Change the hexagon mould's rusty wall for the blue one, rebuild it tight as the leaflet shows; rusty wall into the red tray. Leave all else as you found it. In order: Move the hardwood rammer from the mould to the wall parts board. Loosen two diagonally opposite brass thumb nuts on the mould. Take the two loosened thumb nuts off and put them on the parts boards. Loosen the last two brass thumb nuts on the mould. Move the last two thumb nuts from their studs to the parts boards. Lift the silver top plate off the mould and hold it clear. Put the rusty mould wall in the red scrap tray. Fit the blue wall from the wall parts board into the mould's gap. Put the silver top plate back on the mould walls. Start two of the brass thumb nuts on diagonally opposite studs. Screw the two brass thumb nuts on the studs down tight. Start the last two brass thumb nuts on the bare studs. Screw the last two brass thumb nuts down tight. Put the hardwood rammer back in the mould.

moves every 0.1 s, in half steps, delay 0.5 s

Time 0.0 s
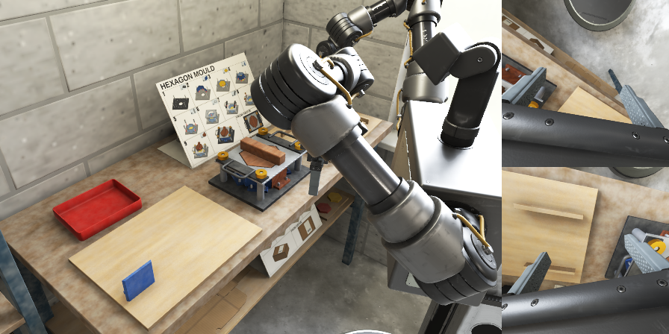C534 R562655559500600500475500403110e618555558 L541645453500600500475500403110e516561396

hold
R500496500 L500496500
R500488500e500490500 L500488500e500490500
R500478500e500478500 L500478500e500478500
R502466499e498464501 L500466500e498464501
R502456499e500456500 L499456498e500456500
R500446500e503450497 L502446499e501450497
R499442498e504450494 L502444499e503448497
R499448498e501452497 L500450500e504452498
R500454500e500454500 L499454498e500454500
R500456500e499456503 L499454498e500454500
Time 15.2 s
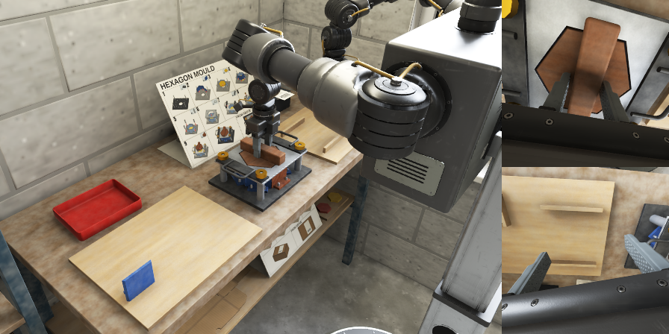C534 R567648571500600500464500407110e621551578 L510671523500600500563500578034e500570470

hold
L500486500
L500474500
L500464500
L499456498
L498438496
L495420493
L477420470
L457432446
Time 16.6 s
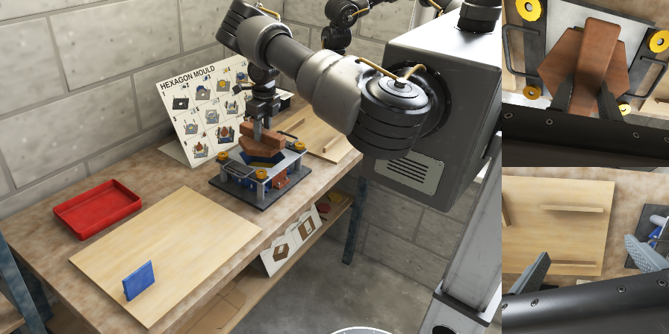C534 R567649572500600499464499407110e621551578 L508652519500600500563500578034e493555463

L427498407
L425496405
L425500407
L426512409
L430528414
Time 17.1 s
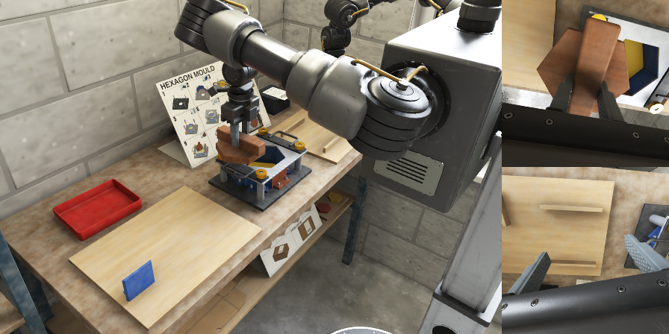C534 R566648571500600499464500407110e621550578 L490649498500600500563500578034e475551442

L445558429e472536442
L463584450e479560463
L481606473500500500500e487588488
L491612489e492588501
L497600499
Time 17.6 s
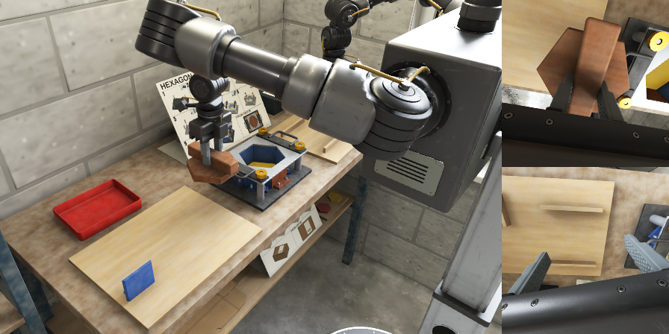C534 R567648571500600500464500407110e621550578 L472651475500600500563500578034e464551420

L500582500e503570512
L503556501e503554501
L503534501e501542497
L501514502e501516497
hold
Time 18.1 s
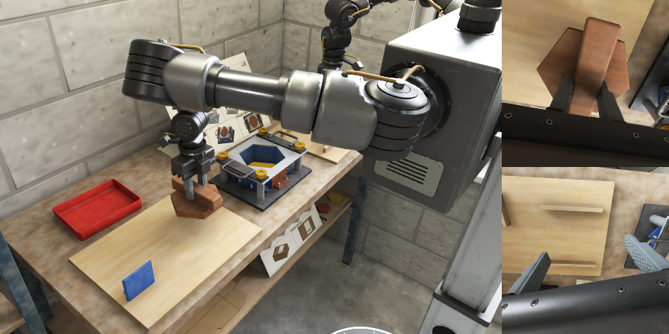C534 R566648571500600500464500407110e621550578 L465674466500600500563500578034e461569417

hold
hold
hold
L500498500
hold
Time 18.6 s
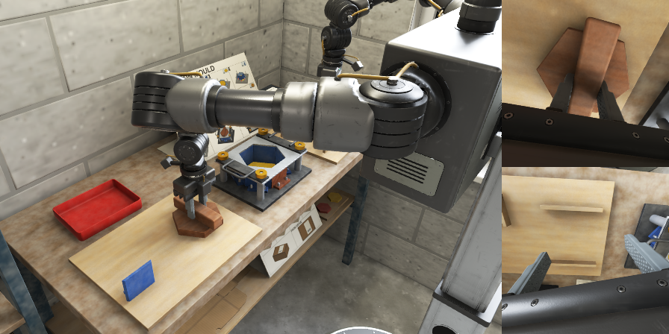C534 R567648571500600500464500407110e621550578 L465685466500600500563500578034e461578417

hold
hold
L500500500500500500524
hold
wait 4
R497500493500498500460 L502492499
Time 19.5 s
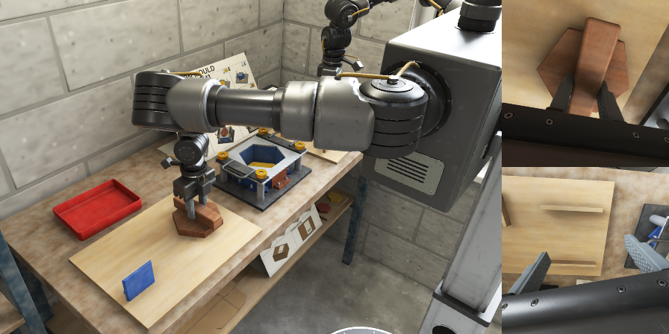C534 R567648571500600500464500407110e621550578 L465685466500600500563500578039e461578417

R486500477502498499460 L502472499
R471498456502496499460 L502444499
R455498432500496500460 L500416500
R446498414500494500460 L500398506500510500500
R440500406500494500467e417496471 L506392521500530500500
R440500406500492500500e415492466 L515406542499554498488
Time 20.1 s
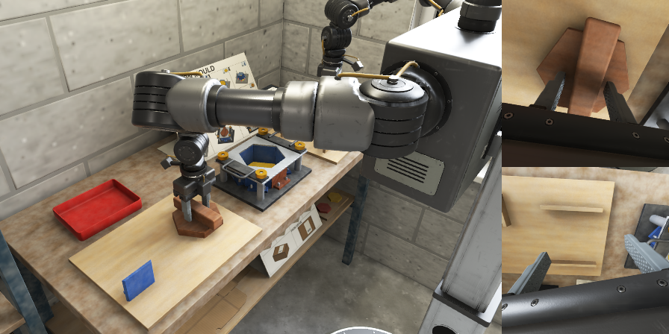C534 R566649571500600500465500406110e619550578 L465684466500600500563500578058e461576417

R441502408501492502500 L522430564499580498500
R441510409501492502500 L524456579498600501500e534452577
R444526415500494500500 L527478586500610500500
R454540430498496501500 L526490585500610500500
R471546456 L528498584500610500500
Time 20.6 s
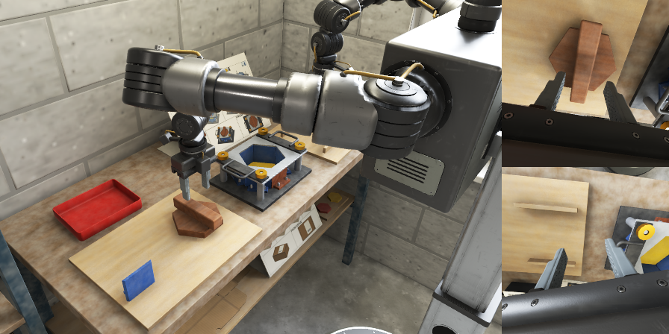C534 R554648552501600500469501405046e602550572 L466662468500600501572500569058e461561416

R487540479500498500500 L528498584500610500500
R498524494 L528500584500610500500e551500578
L528502584500610500500e552510574
L527508582500608500500e552522569
L524512574502598499500
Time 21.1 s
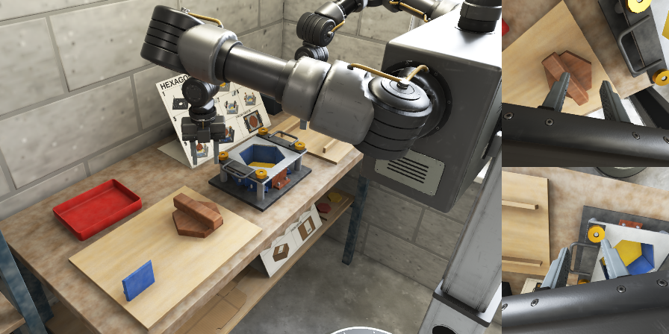C534 R541654532500600501474501404046e584556563 L472654488501600500600499491046e470553436

L518520555502574499500
L510520535501548502500
L504514516501524502500
hold
L499500498
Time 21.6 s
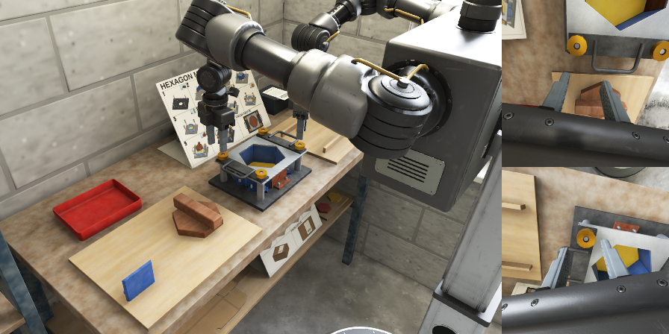C534 R541658531500600501474501403046e582558562 L478655508500600499553499415046e484556455

hold
hold
R500510500498514501500 L500504500500512500500
R500524500498532501500 L500512500500528500500
R499538498498542501500e496534500 L500524500500550500500
